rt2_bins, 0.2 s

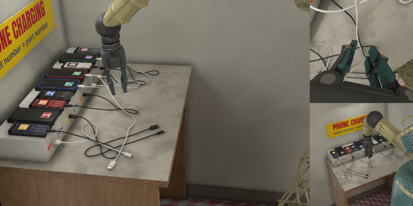R 795 -340 105, -5 5 -100, -99 -9 5, 30. Base. Camera 825 929 802, -11 -85 -52, -99 15 -4

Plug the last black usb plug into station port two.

0 115 148 123 127 126 71 187 128 128 128
